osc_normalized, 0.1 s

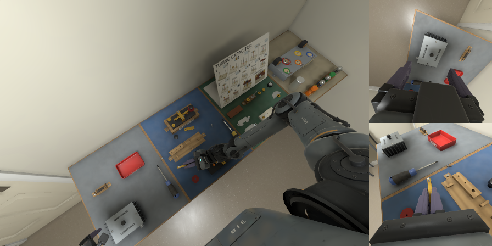R 286 -107 53, 30 73 -61, 93 -37 0, 9. L 221 325 219, 11 -9 -99, 99 14 10, 94. Base. Head -36 69. Camera 205 -33 955, 29 -22 -93, -59 -81 0

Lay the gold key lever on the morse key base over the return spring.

[-0.072, -0.117, 0.034, -0.002, -0.001, 0.082, 0.99, 0.000, 0.000, 0.000, 0.000, 0.000, 0.000, -1.00, 0.000, 0.000, 0.000, 0.000, 0.000]
